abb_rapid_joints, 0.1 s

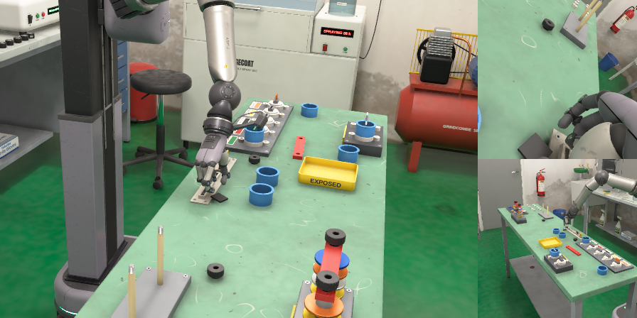R joints 116 27 -33 85 -56 -16 130, 398 -567 25, 18 -4 -98, -31 -95 -2, 23, tips 14 15 92, 14 63 91, 5 36 63, -8 34 56. Torso joints 819. Base. Camera 579 -1645 576, -12 91 -40, 99 16 6
MoveAbsJ [116.0,26.6,-32.8,85.3,-55.9,-15.8,130.4], vmax, fine, tool0;
g_MoveTo 22.5;
Set_thumb [13.6,14.7,91.8];
Set_index [13.9,63.5,91.2];
Set_middle [5.2,36.2,62.7];
Set_ring [-8.2,33.5,55.6];
Set_torso [819.0];
Set_base [0.0,0.0,0.0];

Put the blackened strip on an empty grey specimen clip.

MoveAbsJ [113.3,35.1,-18.9,68.9,-48.5,-44.3,118.0], vmax, fine, tool0;
g_MoveTo 23.6;
Set_thumb [13.2,14.4,90.5];
Set_index [13.9,64.0,91.1];
Set_middle [5.2,36.2,62.8];
Set_ring [-8.3,33.5,56.0];
